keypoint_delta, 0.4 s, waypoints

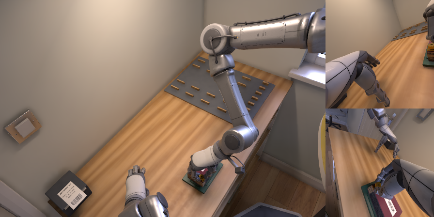R 71 878 427, 1 100 -1, -100 1 -1, 10, tips 16 37 134, 25 64 135, 7 63 135, -11 46 60. L -143 889 401, 6 94 33, 24 31 -92, 104, tips 9 10 133, 25 -112 135, 6 -113 135, -11 -113 131. Base. Camera 956, -6 75 66, 100 9 0

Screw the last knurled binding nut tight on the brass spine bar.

R501500494482500490514500518t499513496i499493498m500494498r500500500 L499501499500500499500500499 B500500500
